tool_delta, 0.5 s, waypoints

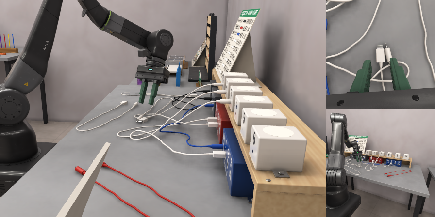R -54 291 1076, -21 89 -41, -89 1 46, 29. Base. Camera 362, 0 28 96, 100 -1 0

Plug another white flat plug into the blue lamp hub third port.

R491498557498500502495 B500500500
